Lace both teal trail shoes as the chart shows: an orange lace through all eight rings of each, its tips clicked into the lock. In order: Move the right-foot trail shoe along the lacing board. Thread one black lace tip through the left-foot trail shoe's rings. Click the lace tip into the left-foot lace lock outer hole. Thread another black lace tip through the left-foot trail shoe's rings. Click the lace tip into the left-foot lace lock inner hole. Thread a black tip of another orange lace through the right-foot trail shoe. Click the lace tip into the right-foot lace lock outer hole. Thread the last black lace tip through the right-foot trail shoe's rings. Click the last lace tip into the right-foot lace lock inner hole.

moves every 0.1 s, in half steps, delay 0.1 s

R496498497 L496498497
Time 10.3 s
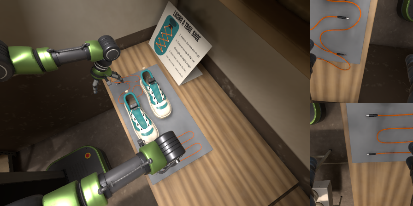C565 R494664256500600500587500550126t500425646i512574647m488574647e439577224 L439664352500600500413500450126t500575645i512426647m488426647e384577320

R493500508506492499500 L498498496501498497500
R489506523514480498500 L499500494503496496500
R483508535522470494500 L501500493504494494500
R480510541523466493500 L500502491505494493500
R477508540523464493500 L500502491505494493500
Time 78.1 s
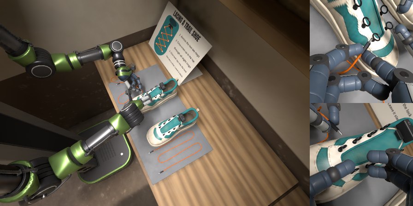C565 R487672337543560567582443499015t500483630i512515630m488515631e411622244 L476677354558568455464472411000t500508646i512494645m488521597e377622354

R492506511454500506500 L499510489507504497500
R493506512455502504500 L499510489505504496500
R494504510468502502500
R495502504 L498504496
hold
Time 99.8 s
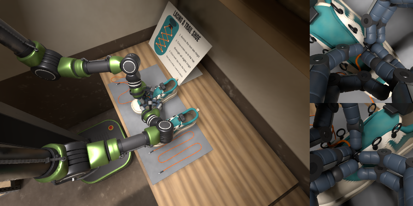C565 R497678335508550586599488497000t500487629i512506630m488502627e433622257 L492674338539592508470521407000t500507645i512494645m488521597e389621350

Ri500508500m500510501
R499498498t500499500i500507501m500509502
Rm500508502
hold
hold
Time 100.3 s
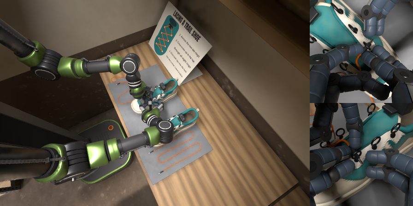C565 R497678334509550586599487497013t500483629i512514630m488513629e433622257 L492674338539592508470521407000t500507645i512494645m488521597e389621350

Rt500504500i500496500m500496501
Rt500505500i500495500
Rt500505500i500495500m500495500
Rt500500499i500495500m500495500
Rt500499500i500495500m500495500
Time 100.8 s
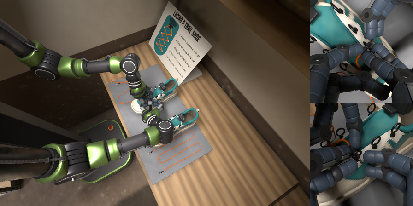C565 R497678334509550586599487498005t500487630i512510631m488509631e433622257 L492674338539592508470521407000t500507645i512494645m488521597e389621350

Ri500495500m500495500
Rt500501500i500500499m500500499
Rt500504498i500500499m500499499
Rt500507496i500498498m500498498
Rt500509494i500496497m500496497
Rt500506496i500497498
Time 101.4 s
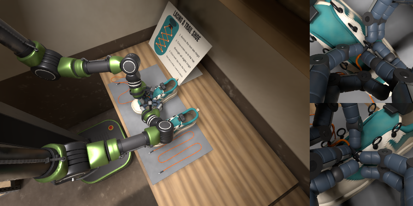C565 R497678334509550586599487497000t500490627i512506629m488505629e433622257 L492674338539592508470521407000t500507645i512494645m488521597e389621350

Rt500504498i500496498m500496498
Rt500503500i500497500
Rt500499502i500500501m500500501
Rt500497503i500502502m500502502
Rt500498502i500501501m500501501
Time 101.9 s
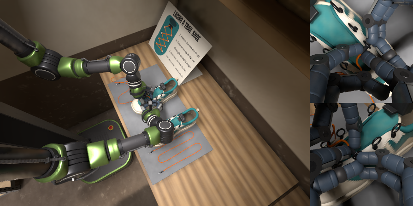C565 R497678334509550586599487497000t500493627i512504629m488503629e433622257 L492674338539592508470521407000t500507645i512494645m488521597e389621350

Rm500500501
R496500500t500502499i500498499m500498499
Rt500505497i500496498m500496498
Rt500505497i500496498m500495498
Rt500501500i500498499m500498499
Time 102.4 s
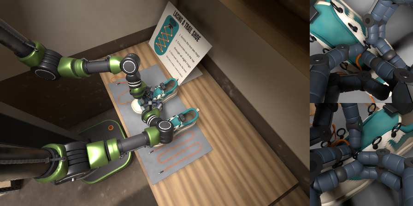C565 R497678334509550586599487497000t500494626i512504629m488503629e433622257 L492674338539592508470521407000t500507645i512494645m488521597e389621350

Rt500498502i500500501m500501501
Rm500501501
Lt500504500i500497500
Rt500502499i500498500m500498499 Lt500503499
Rt500504498i500497499m500497498 Lt500503499
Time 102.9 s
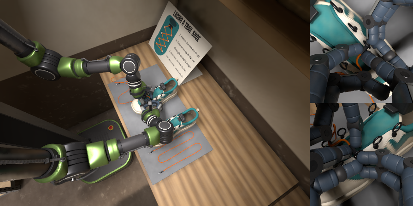C565 R497678334509550586599487497000t500493628i512503629m488503630e433622257 L492674338539592508470521407000t500510645i512492645m488521597e389621350

Rm500496498 Lt500503500i500497500
Rt500504498i500496499m500496498 Lt500501501i500496500
Rt500504498i500496498m500496498 Li500496501
Rt500505498i500495498 Lt500499501i500495501
Lt500499501i500495501
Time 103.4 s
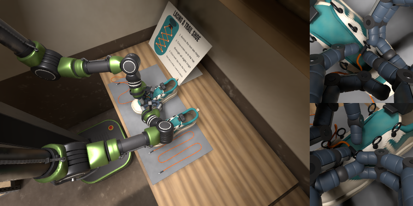C565 R497678334509550586599487497000t500495627i512502629m488502629e433622257 L492674338539592508470521407000t500511645i512487646m488521597e389621350

Rt500503498i500497498m500497498 Lt500499501i500495501
Rt500499501i500500501m500501500
Lt500501500
hold
Rm500499500 Lt500501499
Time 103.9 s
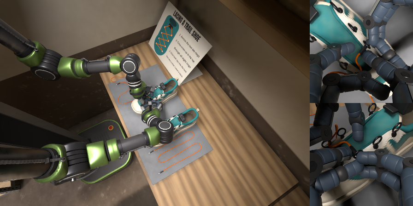C565 R497678334509550586599487497000t500494628i512503629m488503630e433622257 L492674338539592508470521407000t500510646i512482646m488521597e389621350

Lt500502499
hold
Lt500502500
Lt500502501
hold
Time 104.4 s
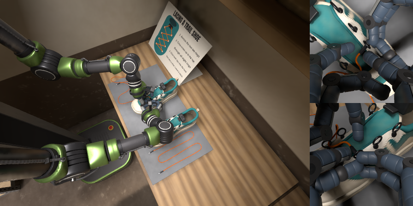C565 R497678334508550586599487497000t500494628i512503629m488503630e433622257 L492674338539592508470521407000t500511645i512482646m488521597e389621350

Lt500502502
R503500496 Lt500501502
R505502493 Lt500500502
R509504487
R510504484
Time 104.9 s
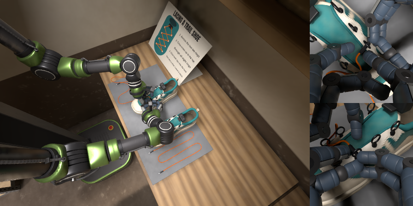C565 R498679333508550586599487498000t500494628i512503630m488503630e433622257 L492674338539592508470520407000t500510647i512482646m488521597e389621350

R510502484496500497500 L497494499t500501499
R510498484493500495500 L495488498t500501498
R511494481491502491500 L491482500t500503499
R509488478491504491500 L488478503500498500500t500500499
R510484475493506490500 L485472514499492498500
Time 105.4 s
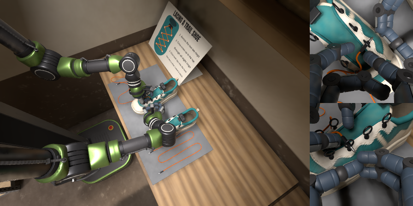C565 R500679330510553584599484498000t500494628i512503630m488503630e434622256 L491672338539592508470521407000t500512645i512482646m488521597e389621350

R509480473494506487500 L484466526497486495500t500499500
R510468471494506483500 L479464544497476488500
R511456468494506478500 L477464558496470487500
R509446467493506477500 L473464568495464485500
R509438464492506475500 L473462573493462486500
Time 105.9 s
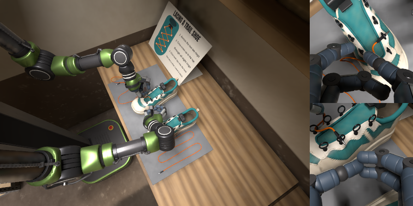C565 R503673323520555581596473494000t500494628i512503630m488503630e428622254 L488665346543590512485520403000t500511645i512482646m488521597e382622351

R511436459491508473500 L473464573493462486500
R516432450490512474500 L471466574493460486500
R522432440488516475500 L468468576494460487500
R525432432488518475500 L460470579494458487500
R527432427485520474500 L456472579492456488500
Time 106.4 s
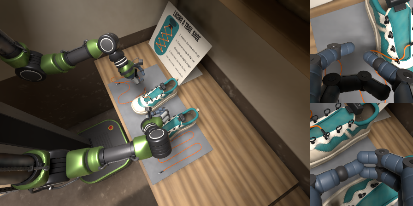C565 R508657311539555574588453489000t500494628i512503630m488503630e417622252 L481657364547586521518513403000t500511645i512482646m488521597e369622350

R528432424485522474500 L452474581492454488500
R528432424484522477500 L452474581492454488500
R526434425484522477500 L452476581492456488500
R527434427485524478500 L454476580492456488500
R527434427483524479500 L456476579492456488500
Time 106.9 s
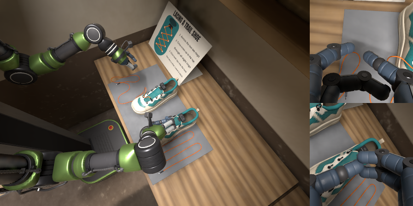C565 R514645297557554561577438483000t500494628i512503630m488503630e413622251 L472652380546584529547505412000t500511645i512482646m488521597e361622347

R527432427483524479500 L455474577492454488500
R526432425483524479500 L455474577492454488500
R526432425484524481500 L453474578491456486500
R526432425484524481500 L453476578493456486500
R527432427484524481500 L454474580493456486500
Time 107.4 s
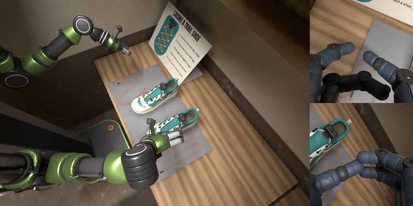C565 R521630281574551544564426479000t500494628i512503630m488503630e411622252 L463647397543582538573494432000t500511645i512482646m488521597e356621342

R527434427484524481500 L454476580493456486500
R525438432485524483500 L454474580493456486500
R521446439487522486500 L453474578495456485500
R517452447489518487500 L459476571495462485500
R514460455490516489500 L464480559496468487500
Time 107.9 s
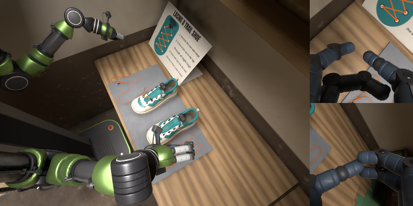C565 R527616265586544524549416478000t500494628i512503630m488503630e415622253 L452641416538580547590480461000t500511645i512482646m488521597e357620337

R509472469 L477488540498480492500
L485494520
R500494496499502498500 L495498507502496499500
hold
hold
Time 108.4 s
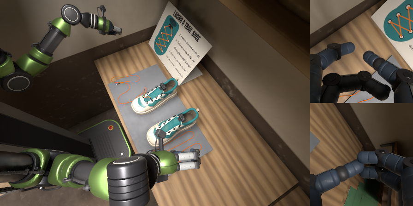C565 R529613261589542518546414478000t500494628i512503630m488503630e416622253 L450640421536579550592477470000t500511645i512482646m488521597e358621336

hold
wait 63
R487518524506498508500 L511508477502514504500
R476536552512496516500t500498501i500502500m500502500 L526516457503530507500
R466550572518492523500t500494501i500507500m500507500 L536524441507542510500
R462552578518492524500t500490501i500510500m500510500 L537524438507546510500
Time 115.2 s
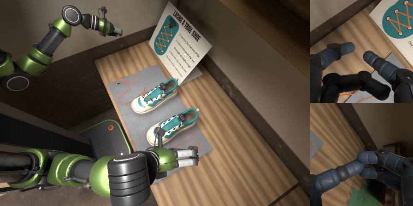C565 R527615264587545520549416476000t500494628i512503630m488503631e415622253 L451641418538579548591479464000t500511645i512482646m488521597e357620336

R464552577518492524500i500510500m500510500 L539524437506546508500
R464554577517492525500 L539524439505546506500
R464554577515490526500 L539526439505546506500
R464554577516490528500t500499500 L539526439506546504500
R464552577514490529500 L537526438505548502500
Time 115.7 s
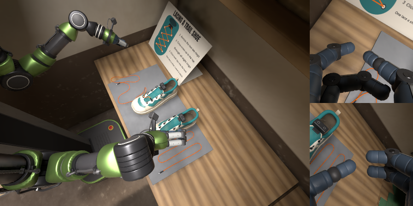C565 R520627281576557531565430470013t500484630i512515630m488514630e412622252 L460646405547579538575487435000t500511645i512482646m488521597e357621339

R464552577512490530500 L539524437504548500500
R464552577510490531500 L537524438503548501500
R464554577508490531500 L539524439503546501500
R466554576508490531500 L538526440502546499500
R467554578507490532500 L539526439501548497500
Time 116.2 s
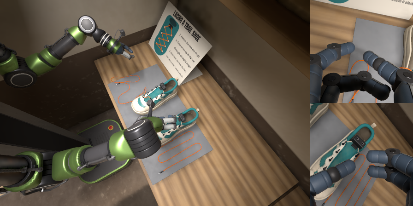C565 R512639298560569541580448469014t500484630i512515630m488515631e414622251 L469652391557579523548491413000t500511645i512482646m488521597e360622343

R467552578504490531500 L538526440500548496500
R464552577502490532500 L539524439499548494500
R464552577500490533500 L539526439497546495500
R466552576499490534500 L539526439497546493500
R470552572497492535500 L539526439495546494500
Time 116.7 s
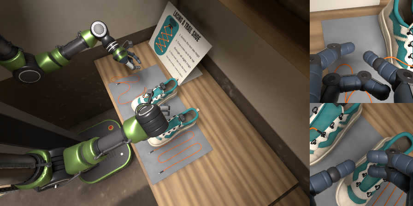C565 R504651315539580546592470474014t500484630i512515630m488515631e421622252 L478658378564577502515491402000t500511645i512482646m488521597e367622348

R473552564495494536500 L539526439492546493500
R479554548492498535500 L540526441490546494500
R485556534491500533500 L538530442487546495500
R493556517491504533500 L533542453483542497500
R497552508491506531500 L525550464479538499500
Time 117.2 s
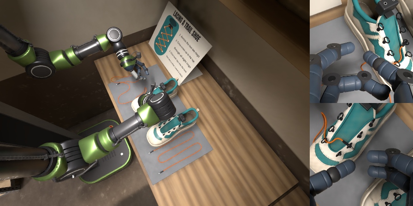C565 R499665328514589542597495478014t500484630i512515630m488515631e434621259 L488665363563573473478484404000t500511645i512482646m488521597e382622356

R500536500493506521500 L515538480482526500500
R499518498496504511500
L498504496
hold
hold
